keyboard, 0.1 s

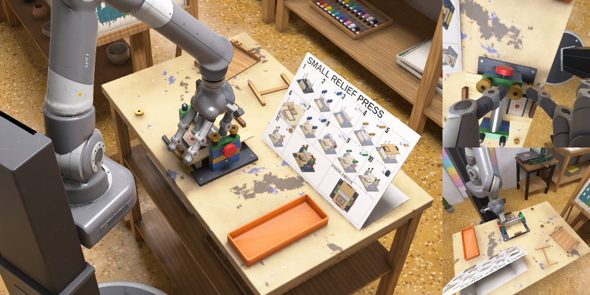R -22 1157 1201, 0 100 0, -75 0 -66, 36, tips 0 -31 176, 30 118 163, 0 29 178, -30 122 159. Base. Camera 1305, 0 71 71, 100 0 0

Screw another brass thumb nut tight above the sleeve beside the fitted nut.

> q11
